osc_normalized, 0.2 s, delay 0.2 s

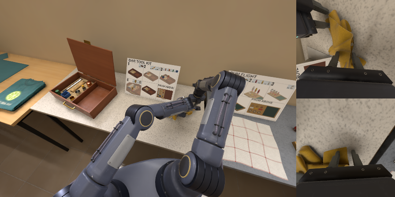R 501 -501 13, 0 0 -100, -8 -100 0, 37. L 458 -362 47, 38 -18 -91, -82 39 -42, 40. Base. Head -14 50. Camera 48 -22 766, 62 -15 -77, -24 -97 0

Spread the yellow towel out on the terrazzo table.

[0.001, 0.019, 0.000, 0.004, -0.001, -0.001, 0.61, 0.018, -0.010, 0.007, 0.000, 0.000, 0.000, 0.56, 0.000, 0.000, 0.000, 0.000, 0.000]
